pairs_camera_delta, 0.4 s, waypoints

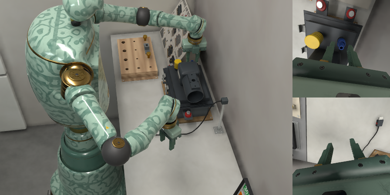R 84 182 1518, 2 70 71, -61 -56 57, 46. L 226 -185 1857, -1 68 73, 99 -9 9, 34. Base. Camera 1397, -1 -70 -72

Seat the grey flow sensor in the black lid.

R: position x=+0 y=+0 z=+0 | L: position x=-40 y=-59 z=+12 rotation rx=+0.1 ry=+0.3 rz=+0.1 grip=+6 | base forward=+0 left=+0 turn_left=+0.0
